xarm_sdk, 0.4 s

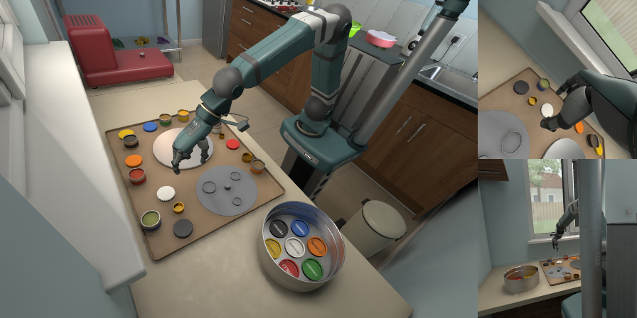R 652 56 166, 0 0 -100, 100 6 0, 42, tips 15 8 125, 15 86 125, 6 44 74. Base. Camera 815 434 626, -46 -53 -71, -83 54 14
arm.set_servo_cartesian([651.6, 55.8, 166.3, -179.9, -0.1, 93.7])
arm.set_gripper_position(368)
arm.move_thumb(15.4, 8.1, 124.6)
arm.move_index(15.5, 85.7, 125.4)
arm.move_middle(6.1, 43.7, 74.1)
base.move(0.0, 0.0, 0.0)

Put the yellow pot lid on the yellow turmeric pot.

arm.set_servo_cartesian([678.2, -47.1, 148.9, -180.0, 0.0, 84.5])
arm.set_gripper_position(373)
arm.move_thumb(15.4, 7.6, 124.6)
arm.move_index(15.5, 85.9, 125.4)
arm.move_middle(6.1, 43.5, 74.8)
base.move(-0.1, 0.0, 0.0)
